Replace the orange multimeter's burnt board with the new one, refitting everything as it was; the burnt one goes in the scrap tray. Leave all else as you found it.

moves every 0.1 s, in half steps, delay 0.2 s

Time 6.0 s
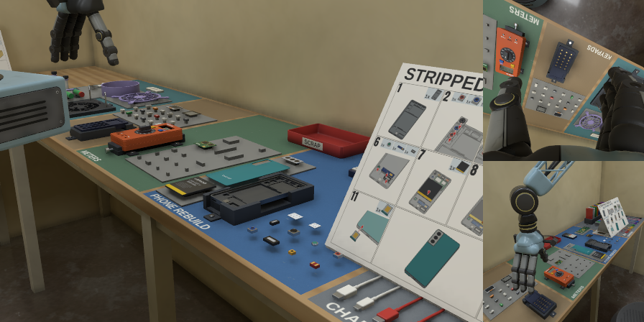C518 R399542606500600500416500555152t500408676i530590678m500590678r470590678e408405513

hold
Ri500503499r500503499
Ri500513494r500513494
Ri500520490r500520490
Ri500528482r500528482
Ri500522485r500522485
Ri500515489r500515489
Ri500507494r500507494
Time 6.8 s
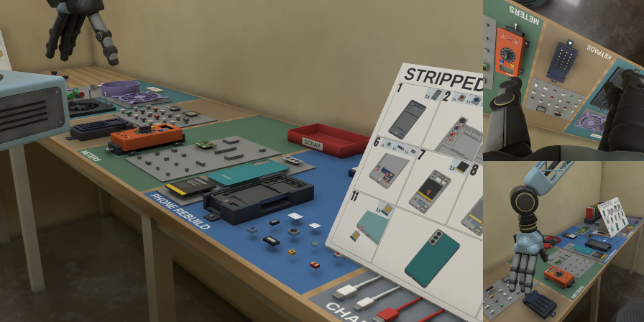C518 R399542606500600500416500555152t500407676i530614666m500590678r470614666e408405513

hold
hold
R503502497t500504500m500497500
R509504493500502500500t500507500m500493500
R514504488500504500500t500510500m500490500
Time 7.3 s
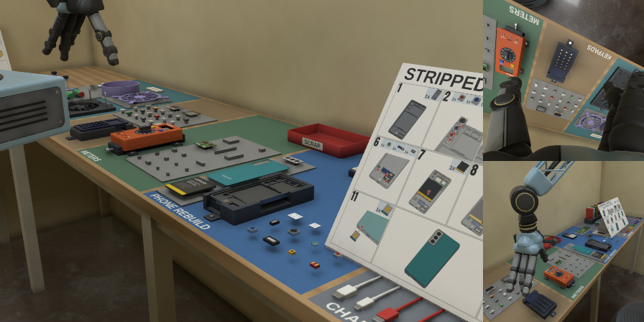C518 R399542606500600500416500555152t500407676i530621660m500590678r470621660e408405513

R516504487500506500500t500511500m500490500
R519506486500512500500t500510499m500490499
R522510484500520500500t500508499m500490499
R526510481500528500500t500506499m500489499
R527510479500532500500t500506500m500489500
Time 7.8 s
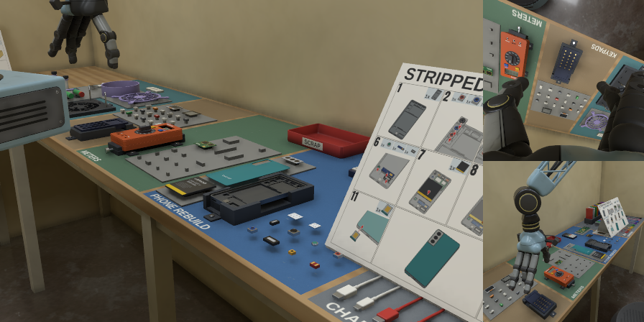C518 R403543603500600500421500561129t500422676i530621660m500575678r470621660e409404511

R525510478500534500500t500507500m500489500
R526510481500536500500t500508500m500489500
R523510482500536500500t500508500m500489500
R523510482500538500500t500509500m500489500
R523508482500538500500t500509500m500488500
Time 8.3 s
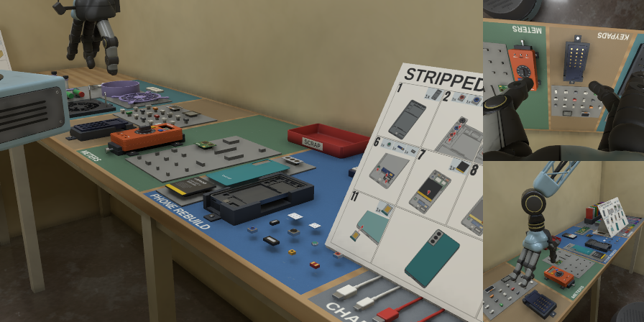C518 R410546598499600500442499582104t500431676i530621660m500558678r470621660e409403510

R523508482500538500500t500509500m500488500
R523510482498538499500t500509500m500488500
R523510482498540499500t500509500m500488500
R523510482500538500500t500509500m500488500
R523510482500538500500t500509500m500488500
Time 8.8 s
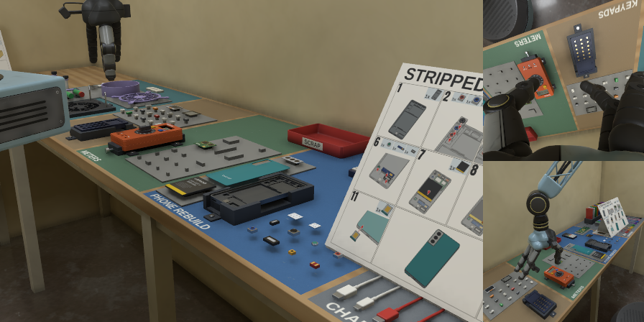C518 R416549593500600500474500597075t500443676i530621660m500541678r470621660e408402508

R525508482500538500500t500510500m500489500
R523508482500538500500t500511500m500489500
R523510482501538498500t500512500m500489500
R523510482501538498500t500512500m500495500
R522510484500540500500t500512500m500495500
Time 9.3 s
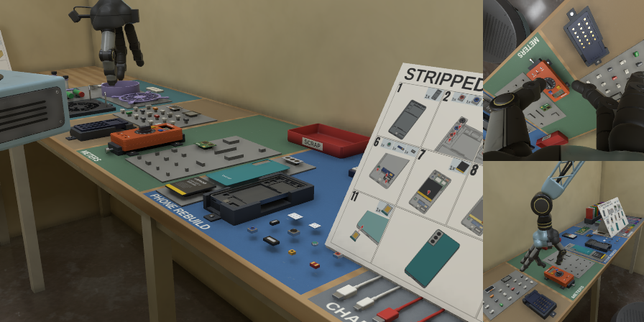C518 R422551589499600500509500600044t500456676i530621660m500524678r470621660e407401508

R523508482500540500500t500512500m500497500
R524508480500538500500t500513500m500497500
R523508482500538500500t500513500
R525510482500538500500t500505498i500503497m500491497r500503497
R523512482500538500500t500515493i500500499m500474488r500500499
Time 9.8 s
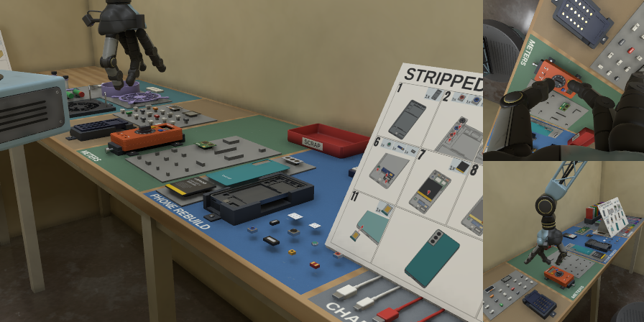C518 R428554584500600500543500590021t500473676i530621660m500517678r470621660e406401508

R521512481500536500500t500502500i500504496m500501501r500504496
R523512482498534499500t500506499i500504497m500496499r500504497
R524512484498530499500t500506499i500499501m500498499r500499501
R522514485500524500500t500499502i500505496m500508503r500505496
R520516485500518500500i500504496r500504496
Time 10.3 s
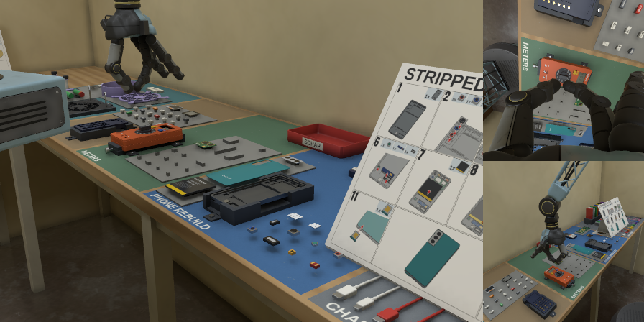C518 R434557580500600500570500571001t500483674i530621661m500508675r470621661e405401508

R518516484500516500500
R514516488500512500500i500504496r500504496
R509512493500508500500i500505496r500505496
R505512498i500503497m500501500r500503497
R503512497i500504497r500504497
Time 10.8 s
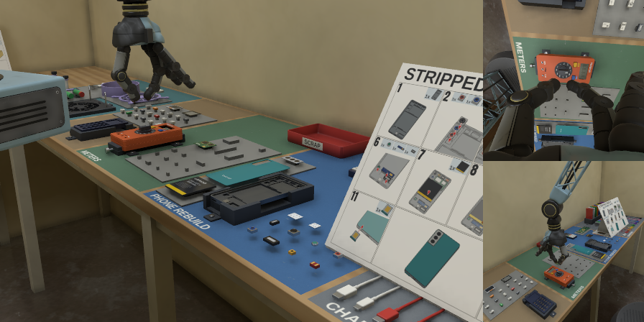C518 R439561576500600500580501560011t500482676i530621660m500516678r470621660e406403510

Ri500501499r500501499
R501502498
R500500500
Ri500502498r500502498
hold
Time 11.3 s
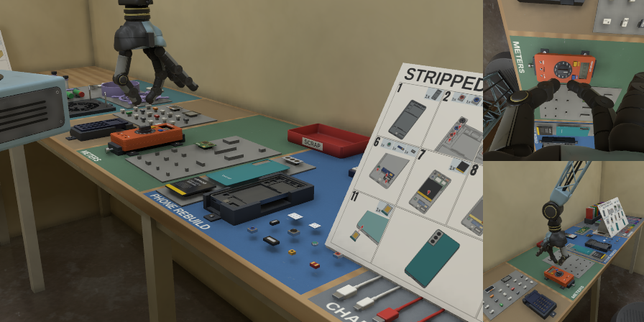C518 R439563576500600500581500559012t500482676i530623658m500517678r470623658e407404511

hold
R500516500
R500534500
R502550501
R502554501501500498500
R503546499e503526529
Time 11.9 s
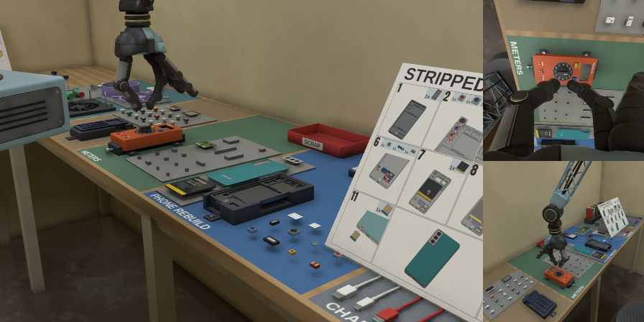C518 R439568576500600499581501559012t500482676i530623659m500517678r470623659e408405513

R502530501e501516518
R502518501e502510510
R500512500502500501500e503506508
R500508500e503504503
Rt500499500
